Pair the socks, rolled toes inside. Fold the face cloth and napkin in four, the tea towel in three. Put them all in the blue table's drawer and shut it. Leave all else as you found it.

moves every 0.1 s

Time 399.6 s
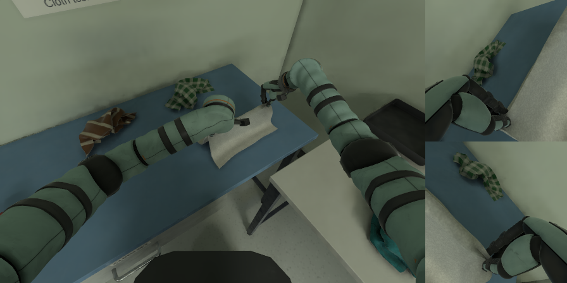C553 R551622390500600500445500583003t511528605i518544606m504543606e578579300 L499622355499600500531500405000t513470605i518459605m503458605e441589297 E500548

hold
hold
hold
R499496498
hold
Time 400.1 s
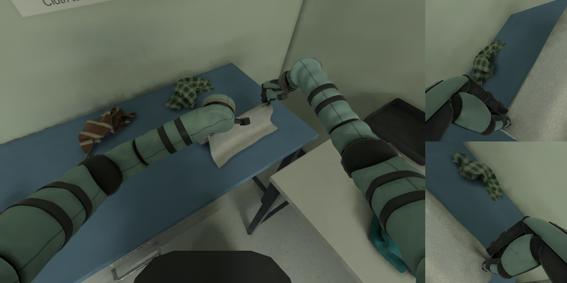C553 R551621390500600500445500583003t511528605i518544606m504543606e578580300 L499621355499600500531500405000t513470605i518459605m503458605e441589297 E500548

hold
hold
R498496499502500501500 L498496500502500500500
R497492500504500502500 L496493500504500501500
R495489501505500503500 L493489501506500502500
R492487502507500505500 L491487503509500503500
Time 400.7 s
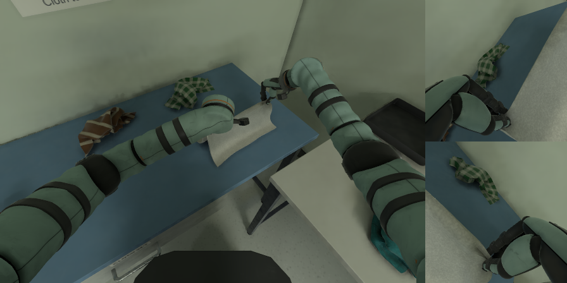C553 R549619391497600505445494583003t511528605i518544606m504543606e579581299 L497619355498600505531506405000t513470605i518458605m503457605e439589297 E500548

R491486502509500506500 L490486504510500503500
R491485502509500506500 L490486504510500503500
R491485503509500506500 L490486504510500503500
R491486503509500506500 L490486503510500503500
R491486503509500506500 L490486503510500503500i497520489
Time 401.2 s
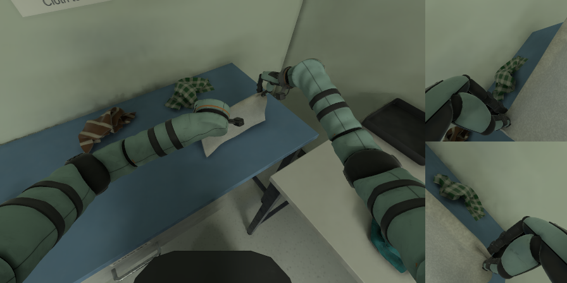C553 R544612394486597521446475581003t511529605i518545606m504544606e580585296 L492612359492597525530526408000t513470605i518458605m504457605e434588297 E500548

R492487502508500506500 L491487504509499503500e492493503
R494489501506500504500t505529487 L493490503507499502500
R496492501505500503500 L495492501505500502500
R498495500
Ri498479490 L499498499501500500500
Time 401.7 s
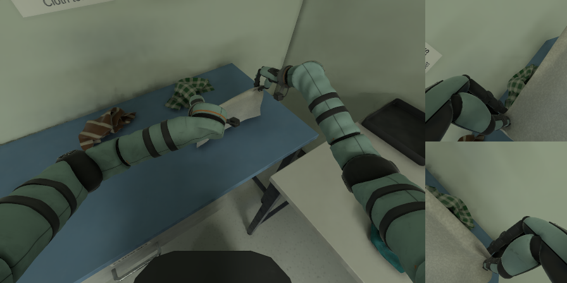C553 R542608396480593531449463577003t511529604i518545606m504544606e580587295 L489608361488593535529537412000t513470605i518458606m504457605e431587298 E500548

L499498499
hold
hold
R499498498
hold
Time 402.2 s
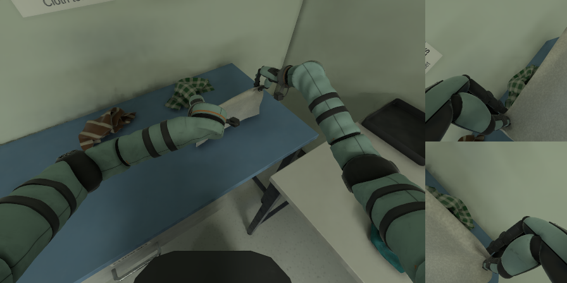C553 R542608395480593531449463577003t511529605i518545606m504544606e580587295 L489608361489593536530537412000t513470605i518458606m504457605e431587298 E500548

hold
hold
hold
hold
hold
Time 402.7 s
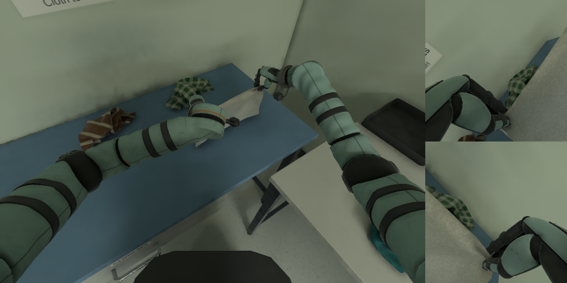C553 R542608395480593531449463577003t511529605i518545606m504544606e580587295 L489608361489593536530537412000t513470605i518458606m504457605e431587298 E500548

hold
hold
hold
hold
hold
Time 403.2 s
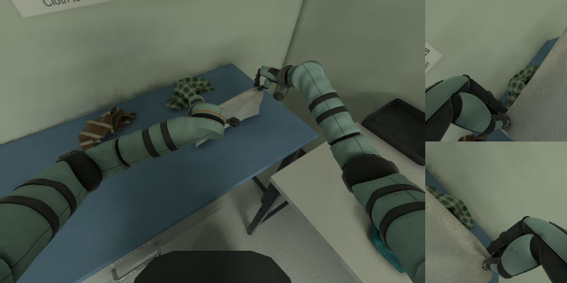C553 R542608395480593531449463577003t511529605i518545606m504544606e580587295 L489608361489593536530537412000t513470605i518458606m504457605e431587298 E500548

hold
hold
hold
hold
hold
R498498502 L497498502
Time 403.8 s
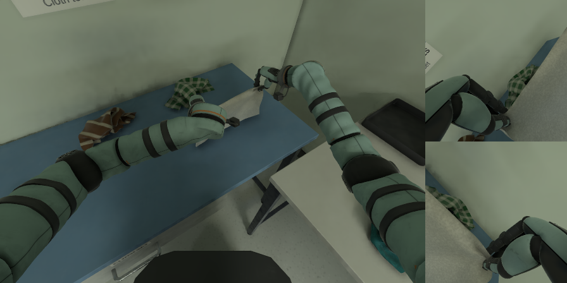C553 R542608395480593531449463577003t511529605i518545606m504544606e580587295 L489608361489593536530537412000t513470605i518458606m504457605e431587298 E500548

R495497505 L495497505
R492496509501500500500 L492497509501500500500
R490496512 L489496512
R488496514501500501500 L488496514501500501500
R488496513502500501500 L488497513502500501500
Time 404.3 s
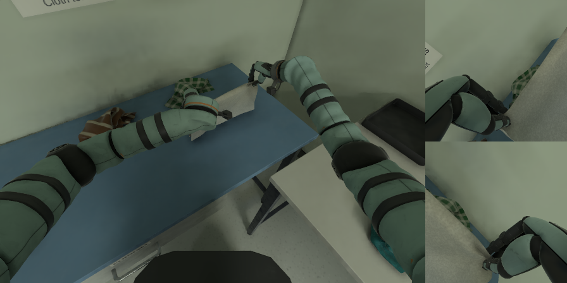C553 R537607402479592532449462577003t511529605i518545606m504544606e574582300 L484607367488592537529538413000t513470605i518458606m504457605e428584299 E500548

R495500503503500501500 L493501503504500501500
R501505492504500502500 L499505492505500501500
R506508485504501503500 L505508485504500501500e500507496
R508509483503500502500t505529487 L508509483503500501500
R509509483503500501500 L508509483502500501500
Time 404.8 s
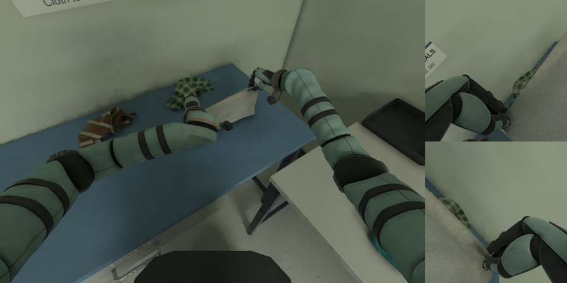C553 R538611398476589538450455574003t511530605i518545606m504545607e576588295 L485611363486589543529545416000t513470605i518458606m504457605e427586298 E500548

R509509483502500502500 L508509483502500501500
R508508483502500502500m500488493 L509509483502500501500
R508507483502500501500 L508508483502500501500
R509507482502500501500 L508508483502500501500
R509508482 L509508483502500500500
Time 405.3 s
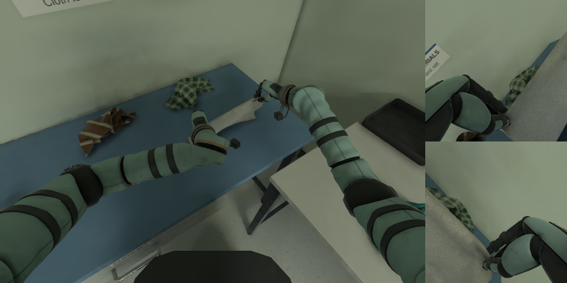C553 R543616389474587541452451573002t511530605i518545606m501544606e583597286 L490617355485587546528549417000t513470605i518458606m504457605e431593293 E500548

R509509483501499501500 L509509483502500500500e507508495
R509510484501499502500 L508509484502500501500
R509511485502500501500 L508510485
R508510485502500501500 L508511485501500501500
R508511485501500501500 L508511485502500500500
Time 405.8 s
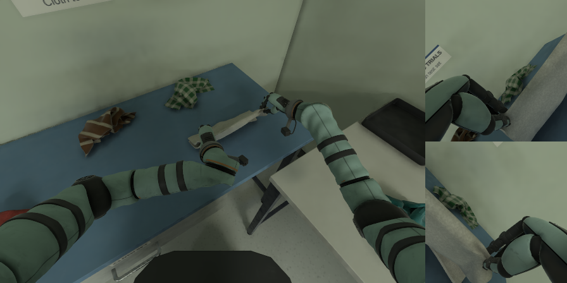C553 R548622382472586543452449571002t511530605i518545606m501544606e587603276 L494622347484586549527551419000t513470605i518458606m504457605e435599289 E500548

R508512486501500501500 L508512485502500500500
R507512486501500501500 L507512486
R507512486502500501500 L507513486501500501500
R507512486502500501500 L507513486502500501500e507505494
R507513486502500501500 L507513486502500500500e507504495
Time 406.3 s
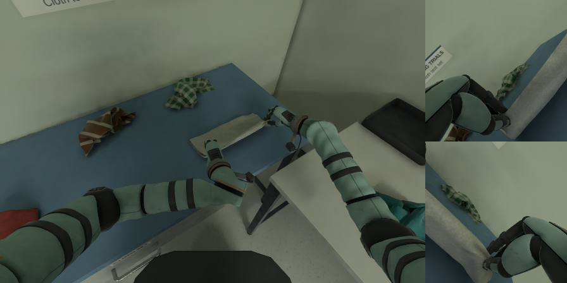C553 R552630374471584546454445570002t511530605i518545606m501544606e590607268 L499631339483584552527555421000t513470605i518458606m504457605e439603284 E500548

R507513487502500501500 L506513487502500500500
R507513488502500501500 L507513487502500501500
R506513488502500501500 L506513488502500501500
R506512488502500502500 L505512488502500500500
R504509491 L504509491502500500500
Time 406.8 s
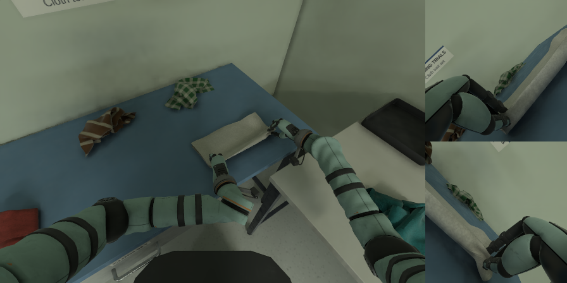C553 R556638368468581549455442568002t511530605i518546606m501544606e591611260 L503638333482581555526558423000t513470605i518458606m504457605e443607280 E500548

R502505494 L502506494
R501502497501500500500 L501502496
hold
R499498499500500500500
hold
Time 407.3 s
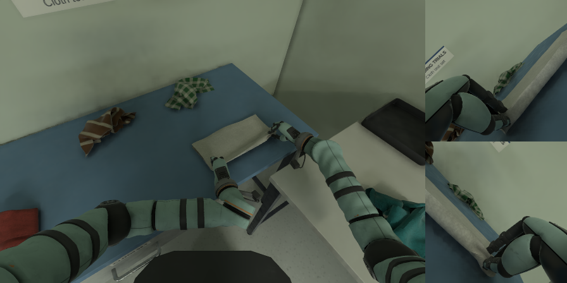C553 R557640367468581549455441567002t511530605i518546606m501544606e590611259 L504640332482581556526558423000t513470605i518458606m504457605e444608279 E500548

hold
R500498498 Lt503472487i497520490
R500497497t504520492i498486494m503494496 L500498498t502480492i498512494m500504497
R501497496t502503498i499502499m502506499 L501497496t500498498i500494500m500492499
R502496495t502491500i500512499m502513499 L502496494t499510500i499485500m500484500
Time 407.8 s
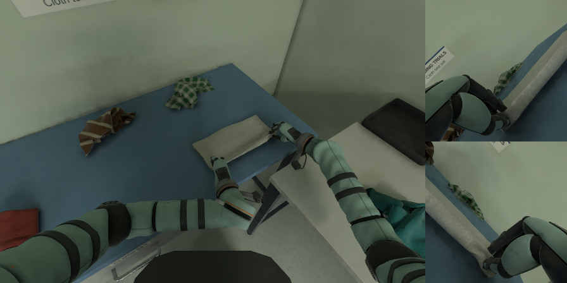C553 R557639366468581549455441568004t511530604i517547606m502546606e591611258 L504639332482581556526558423001t513469605i519455606m503455605e444608278 E500548

R502495494t502488500i501514499m501514499 L502496494t499513500i499483500m500485500
R502496494t501487500i501513498m501511499 L502496494t499513500i499486499m500489500
R502497494t500494500i500506500m500505500 L502496493t500506500i500494499m500496500
R502496493t500499500i500501500m500501500 L502496493t500501500i500499500
R503496493 L502497493i500501500
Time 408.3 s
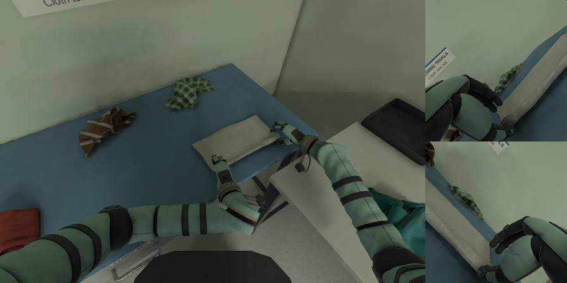C553 R559638363468581549455441567030t513518604i518561605m503560605e593612255 L505638329482581556526558423030t512482604i518439605m503440605e445610276 E500548

R503496494 L502497493m500501500
R502496494i500499500 L501496494i500501500
R502495494 L501496494e502500500
R502494494 L501496494e502500500
R502495495 L501495494e502501499
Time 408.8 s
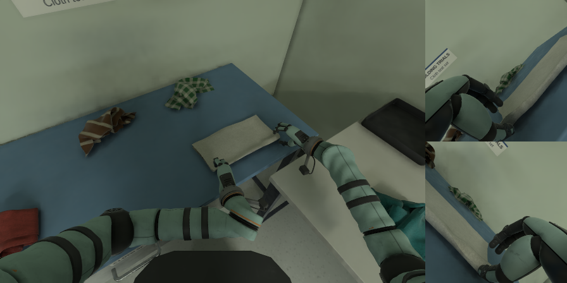C553 R561636360468581549455441567028t513519604i518560605m503560605e595611252 L507636325482581556526558423028t512481605i518440605m503441605e446610275 E500548

R501494495500499500500 L501494494
R501493496499499499500e502499499 L500493495500501500500
R500492497498498499500 L500492496499503500500
R499492497498497499500 L500493497497504499500
R499492497497497498500 L499493498497504499500
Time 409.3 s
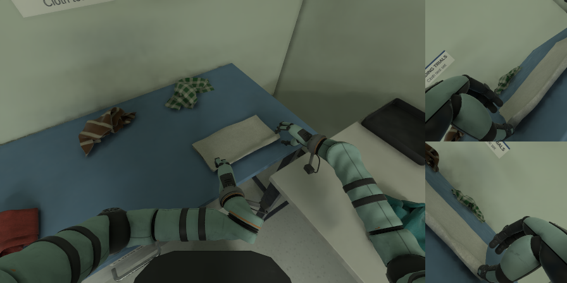C553 R562633358468583546452444568028t513519604i518560605m503560605e597610252 L507633323485583554523556420028t512481605i518440605m503441605e445610275 E500548

R500491497497496497500 L499492498497504499500
R499492498497496497500 L499492498497504499500
R498492498497496498500 L499492498497504499500
R498493498498497499500 L499494499497504499500
R499495499499498499500 L499496499
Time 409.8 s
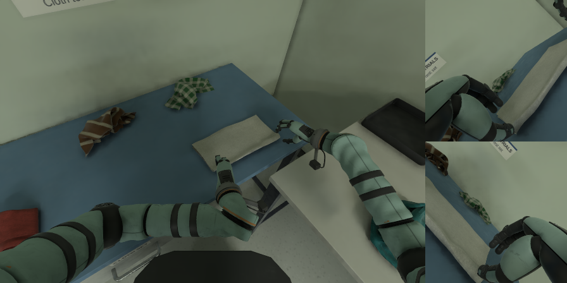C553 R561630358468586539445449567028t513519604i518560605m503560605e602606254 L508630323490586550518551416028t512481605i518440605m503441605e441609277 E500548

L499497499499501500500
R499497499
hold
hold
R498497500499498499500t500497500i500503500m500503500 L499497501500502500500t500503500i500497500m500497500
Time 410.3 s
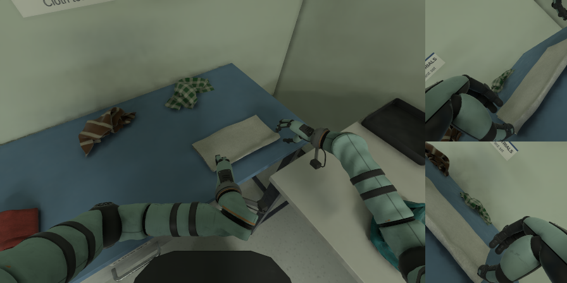C553 R561630358468587539444450567028t513519604i518560605m503560605e602606255 L508630323491586549517550415028t512481605i518440605m503441605e441609278 E500548

R497495500499495499500t500491500i500509500m500509500 L499495504499504500500t500508500i500492500m500491500
R495492500498492498500t500486500i500514500m500514500 L498492507497506499500t500513500i500487500m500486500
R494490501497490497500t500485500i500515500m500515500 L498490509496508499500t500516500i500485500m500485500
R493489501497489497500t500489500 L498489510496510500500i500489500m500489500e486480522
R492488501497488497500 L498489511496510500500e485477523
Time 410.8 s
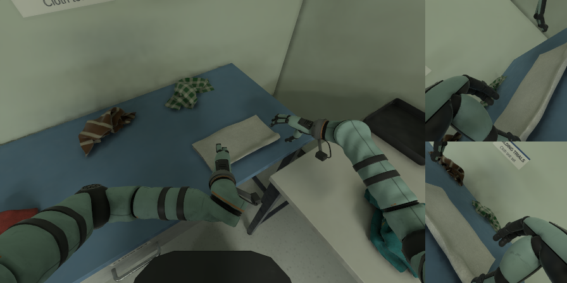C553 R559626358467590529431456558062t513502605i518577605m503577605e604601262 L507626328498589545504545411062t512498605i518423606m503423605e435602286 E500548

R492488501497487497500 L498489511495510500500
R493488501498487496500 L499489511495510500500
R493488501498488496500 L499488511496510500500
R492488501497488496500 L498488511496511500500
R492488501497487496500 L498488512495511500500
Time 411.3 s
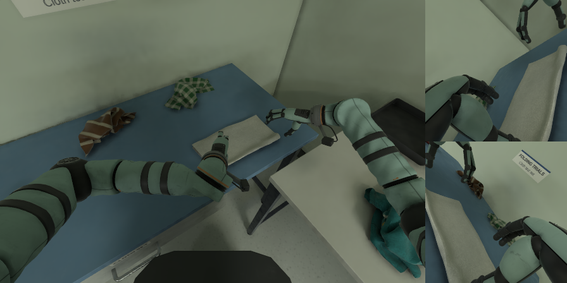C553 R555621359468593516416464541065t513500605i518578605m503578605e604594272 L507621334505593537485537408065t512500605i518422605m503422605e427590295 E500548

R492488501498487496500 L498488512495510501500
R492488500499488496500 L499488511496510501500e489473514
R492488500499488496500 L499488511496510501500
R493489501499488496500 L499489510496510501500
R493490501499489496500 L499490509496509501500
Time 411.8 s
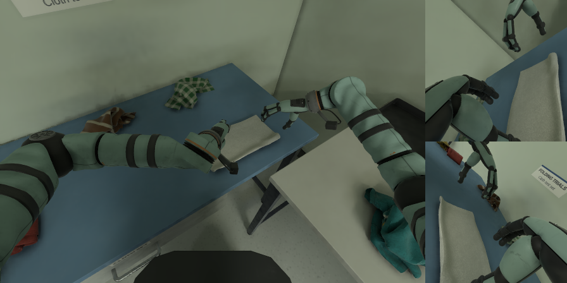C553 R551615359472596507407471521065t513500605i518578605m503578605e601587282 L508615340509596528467529410065t512500605i518422605m503422605e421576302 E500548

R494491500499492496500 L498491507497507500500
R495493499499494497500 L498493505498505500500
L499496502
hold
L500498499
hold
R499498499
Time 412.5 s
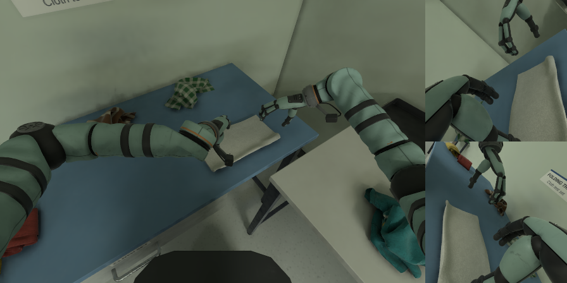C553 R550614359474597504404474514065t513500605i518578605m503578605e599583287 L507614342510596524462527411065t512500605i518422605m503422605e419572303 E500548

R499497499 L499498499
Re501504502 Le499500504
Re503508503 L499497499e499503506
Re505510504 Le499508507
Re506510505 Le499509507
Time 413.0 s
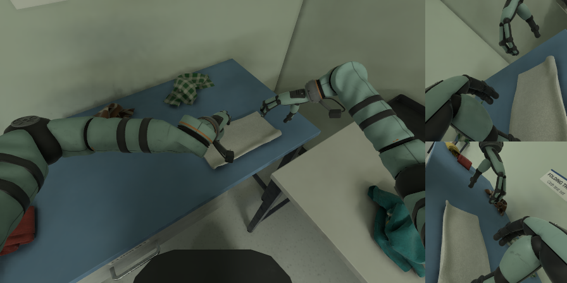C554 R550609358475597504404474514065t513500605i518578605m503578605e601582286 L507609341510596524462527411065t512500605i518422605m503422605e419569303 E500548

R499496499e506512506 Le499511508
Re507513506 Le500512509
Re507513507 Le500512510
R499498499e507512507 Le500511510
Re506512507 L500498498e501511510
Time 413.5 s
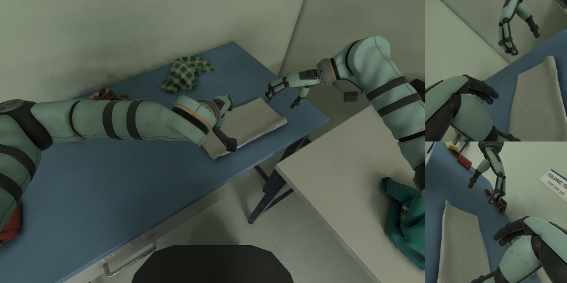C557 R550597352475597504404474514065t513500605i518578605m503578605e606577282 L507597335510596524462527411065t512500605i518422605m503422605e419563303 E500548

Re505511506 Le501510509
R499498498e504509506 L499499499e500508507
R499499498e502507505 Le500506505
Re500505504 L499499498
hold
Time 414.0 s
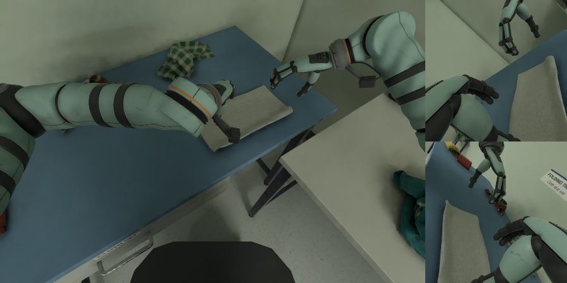C559 R550589347475597504404474514065t513500605i518578605m503578605e608573280 L507589330510596525462527411065t512500605i518422605m503422605e419559302 E500548

R499499499
hold
hold
hold
R498499499500498499500 L500500503499502501500
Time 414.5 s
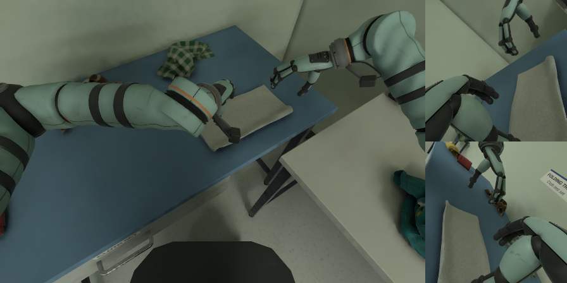C559 R550589347475597504404474514065t513500605i518578605m503578605e608573280 L507589330510596524461526412065t512500605i518422605m503422605e419559302 E500548

R496499499500495498500 L501499507498504501500
R494499499500493496500 L501499511497506501500
R492500498500491495500 L501500515495508502500
R490500498500489495500 L502500518495510503500
R490500498500488494500 L502501519495510503500
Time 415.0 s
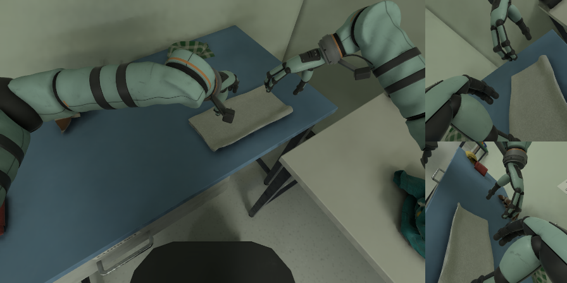C559 R547589347481598500402481500065t513500605i518578605m503578605e604570285 L509589337509598516449518416065t512500605i518422605m503422605e419556302 E500548

R490501497500488494500 L502502519495510502500
R490503497501489494500 L503502518496510502500
R489504497501489494500 L504503518496510503500
R489504496501488494500 L504504518496510503500
R489506496501488495500 L504506518496510503500
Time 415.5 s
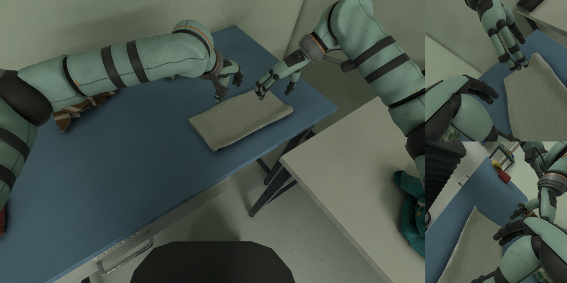C559 R541592346493600498404493475065t513500605i518578605m503578605e598567291 L511592349504600504432506427065t512500605i518422605m503422605e423554304 E500548

R488508496501488495500 L505508518497510503500
R487510495502488496500 L506511518498511503500
R486513494502488497500 L506513516498511503500
R485516493501489498500 L507516513499510502500
R485519492501490499500 L508520511500509500500
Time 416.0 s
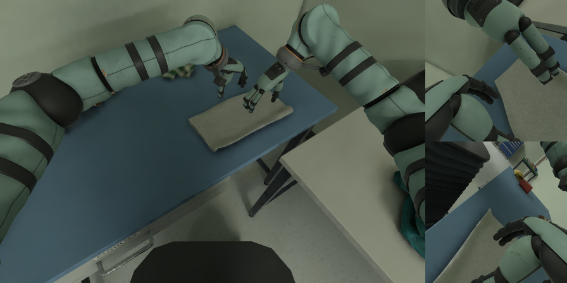C559 R535599343499600500410499455065t513500605i518578605m503578605e590568295 L514599358500600499419499441065t512500605i518422605m503422605e433556305 E500548

R487521493500493499500 L507522508501507500500
R490521494500495500500 L505521504501505500500
R494516495 L503515502
R496510496500499500500 L502510500501501500500
R497504498 L500504499
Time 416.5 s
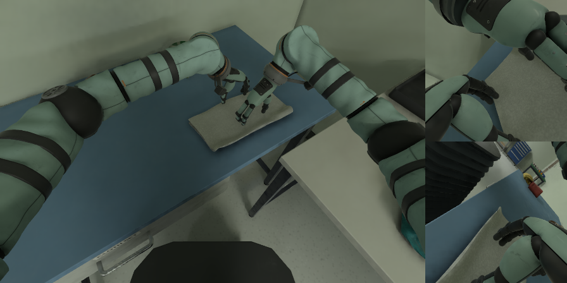C559 R530610341500600500415499448065t513500605i518578605m503578605e586574294 L517610361500600500414500448065t512500605i518422605m503422605e439562304 E500548

hold
hold
hold
R500500498 L500499497
R500501498 L501500496
R499502498 L502502494
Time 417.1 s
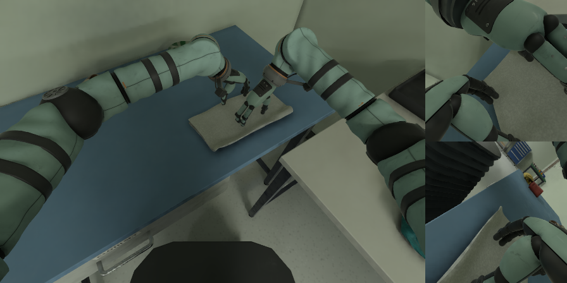C559 R530611341500600500415499448065t513500605i518578605m503578605e586575294 L518611360500600500415500448065t512500605i518422605m503422605e439563304 E500548

R499503497501500499500 L502503492
R499504497 L501504492
R499505497 L501505493
R499506498 L501507495
R500507499 L500507497
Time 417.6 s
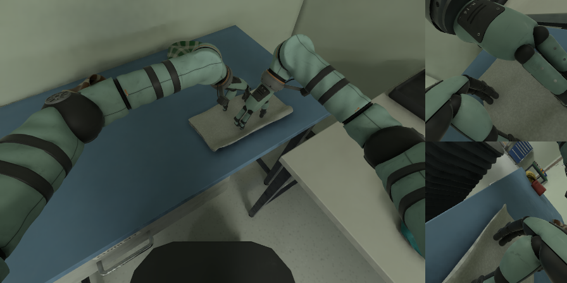C559 R530614340500600500415501448065t513500605i518578605m503578605e585576293 L519615357500600500415500448065t512500605i518422605m503422605e439565303 E500548

R500508499 L500507498
R499507498 L500507499
R499505498 L499505499
R500503499 L499503499
Ri500501500
